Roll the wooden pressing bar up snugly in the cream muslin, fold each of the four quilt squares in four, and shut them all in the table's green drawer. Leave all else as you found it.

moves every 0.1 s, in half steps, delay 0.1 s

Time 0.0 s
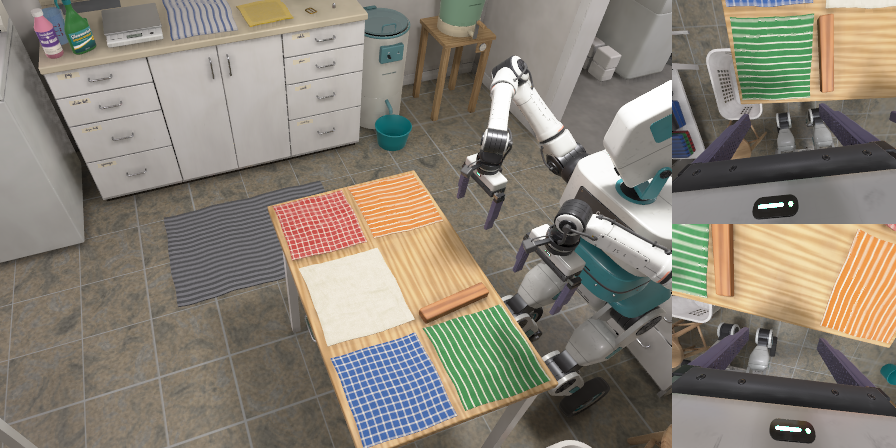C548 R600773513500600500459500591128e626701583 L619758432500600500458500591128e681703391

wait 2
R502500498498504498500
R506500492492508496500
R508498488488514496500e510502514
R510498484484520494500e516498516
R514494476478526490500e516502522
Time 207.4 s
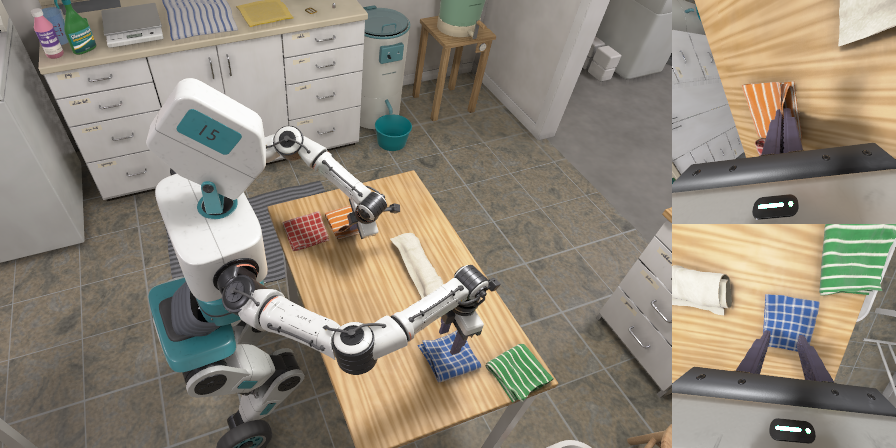C548 R569794417500600500532500405051e504732380 L511808529484586548528551419002e464730541

L500500500
hold
L500500500500500500510
L500498500500500500506
L500498500500500500513
L502496498
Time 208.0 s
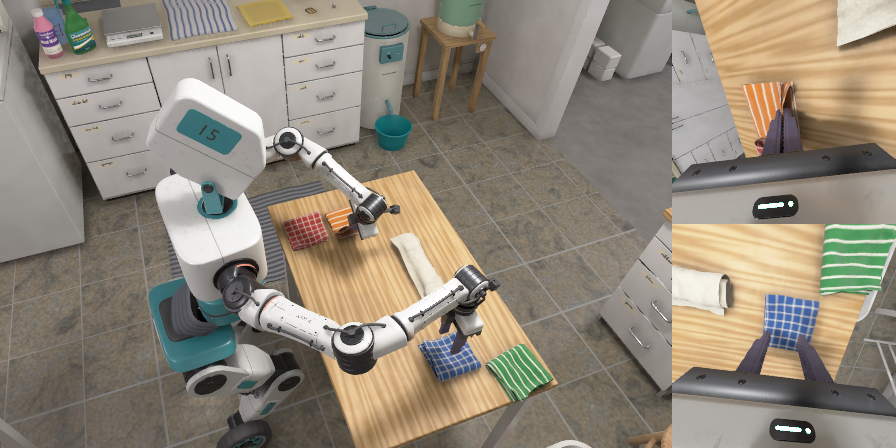C548 R569794417500600500532500405051e504732380 L511808529484586549528551419002e464730540

L502496498500500500516
L500498496
L500500496
L504502490498500500500
L506504486494500500500
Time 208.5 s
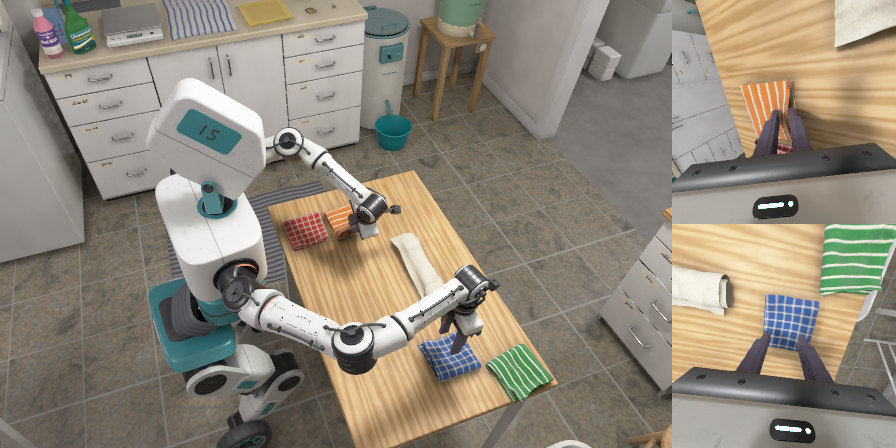C548 R569794417500600500532500405051e504732380 L512807528484586548528551419018e465730539

L506504482492500498500
L506504480492500496500
L506502478492500498500
L508502478492500498500
L508500476492500498500
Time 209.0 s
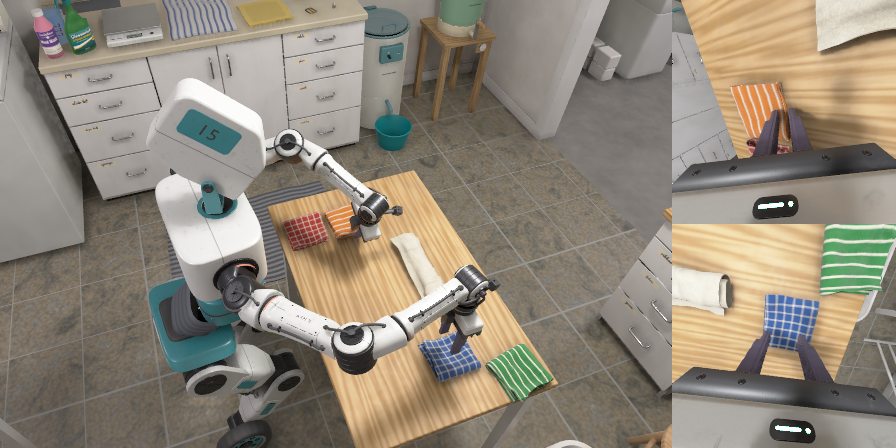C548 R569794417500600500532500405051e504732380 L513808523485590542529544415018e465731539

L508498476492500496500
L506498482492500496500
L504496488490500496503
L502484496486500496500e490478528
L498470502482500494508
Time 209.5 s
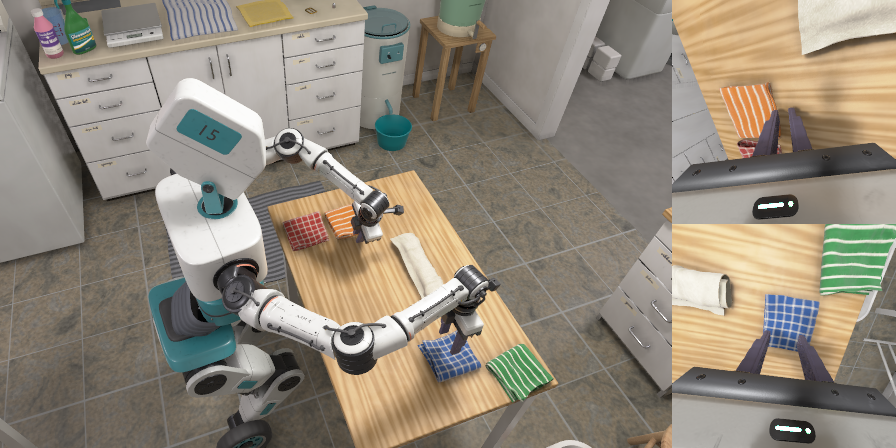C548 R569794417500600500532500405051e504732380 L515806518489594533530535411018e464729541

L494458506480500492500
L492452508478500494513
L492456510480502494500
L492466512484502496505
L488474518486508498500
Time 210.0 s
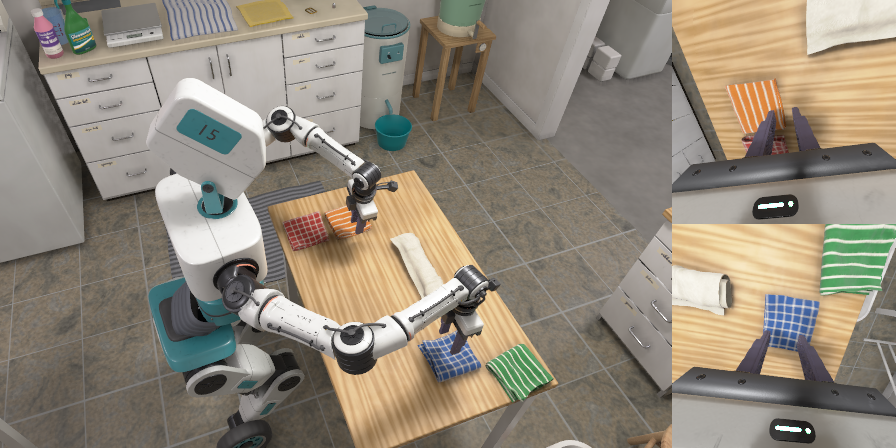C548 R569794417500600500532500405051e504732380 L513795521495599516531517406036e458722557

L484480524488516498504
L480484530488522500500
L478484534490528500504e468494552
L476486538490532500500e466494552
L476488538492534500504
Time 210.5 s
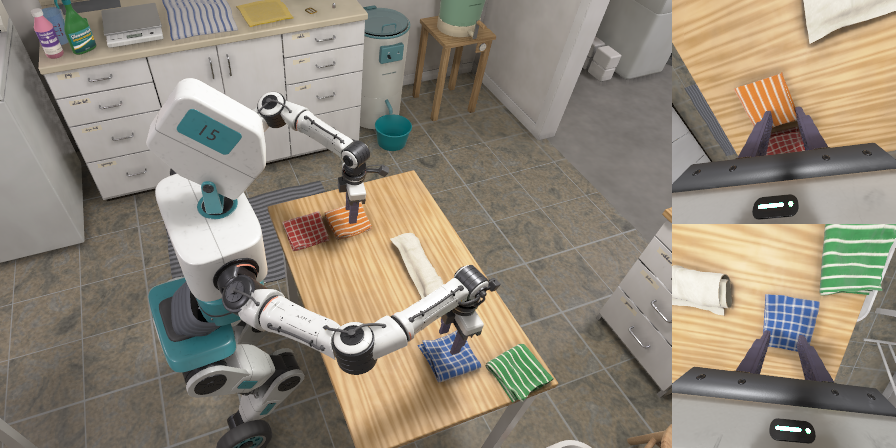C548 R569794417499600500532500405051e504732380 L507790529499600506509506401044e449720572

L476490536492534500500
L478492532494532500500
L482492528496528500500
L486492522496520500500
L494496514498510500500
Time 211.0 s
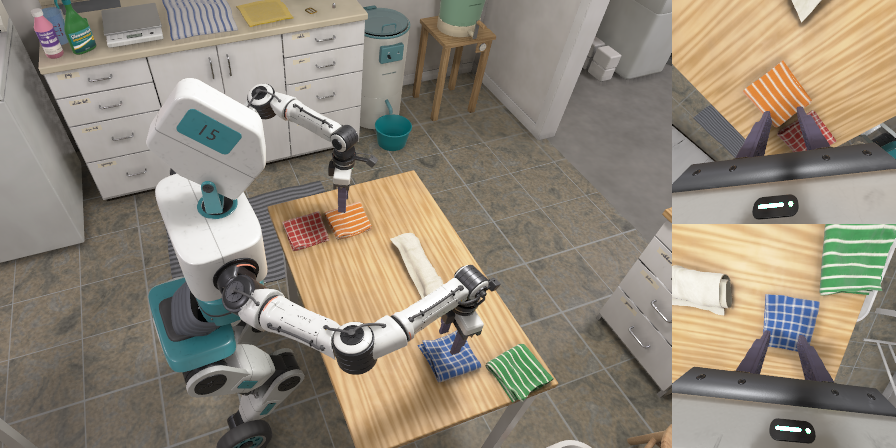C548 R569794417500600500532500405051e504732380 L502788537500600500482500402048e442722582

L498500504500504500503
hold
L500500500
hold
hold
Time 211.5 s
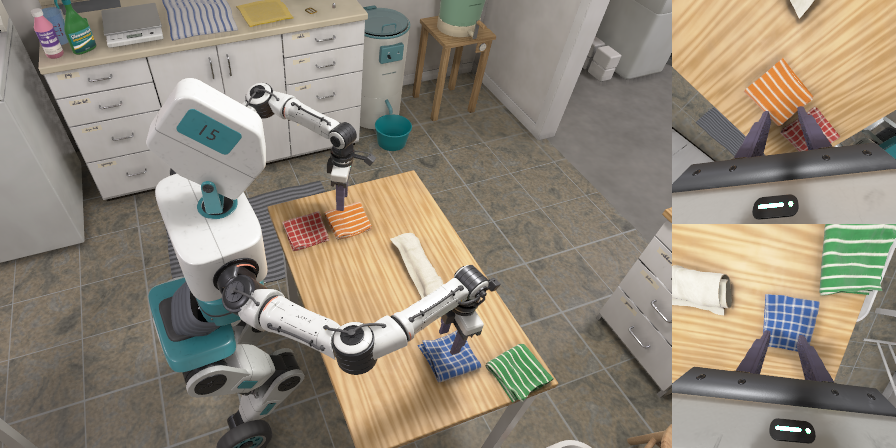C548 R569794417500600500532500405051e504732380 L502788538500600500480500402051e441722583

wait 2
R528504506502500490503
R556510512506500482508
R572514514508500478500e508502512
R574516514508500476509e508502512
R566516514506500478500
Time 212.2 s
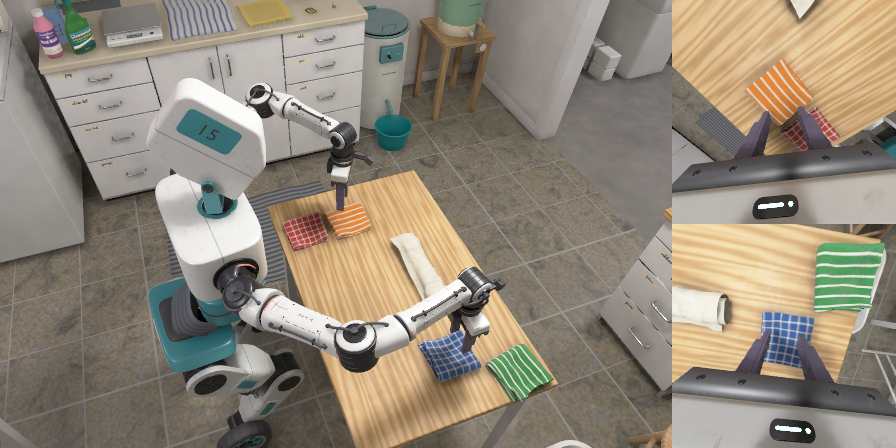C548 R581796419512599504532500405060e506733383 L502788538500600500480500402051e441722583

R552522512506500482500
R538534506504500488500
R528542504502500492500
R518542504
R508538504
